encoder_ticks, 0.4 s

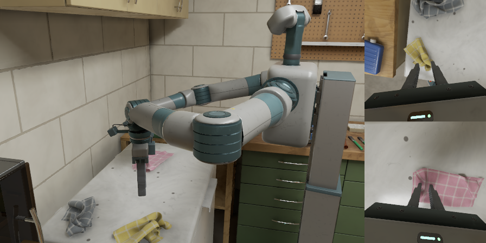R joints 76 -2 -89 58 -103 85 61, 676 86 25, -1 -2 -100, 0 -100 2, 25. L joints 117 85 -120 121 -90 86 65, 432 502 161, 0 0 -100, 50 -87 0, 39. Torso joints 764. Base. Camera -35 1243 665, 38 -87 -30, -91 -40 1
2913,2021,1038,2711,875,3015,2745,25,3377,3019,685,3422,1025,3029,2783,39,764,0,0,2048

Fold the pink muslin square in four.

2913,1997,1038,2675,876,3013,2734,42,3377,3019,686,3423,1025,3030,2783,39,764,0,0,2048
